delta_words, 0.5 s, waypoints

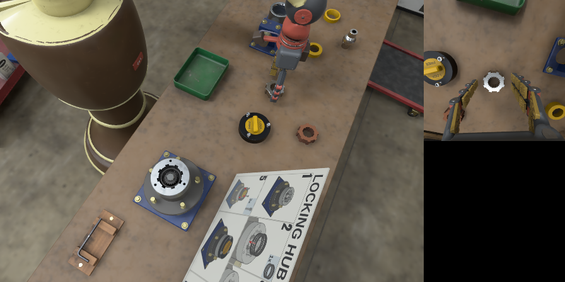R 196 690 489, 0 100 -1, 21 1 98, 84. Camera 726, 1 91 40, 100 -1 0

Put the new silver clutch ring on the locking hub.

R down 5 tipaway 0 close 38
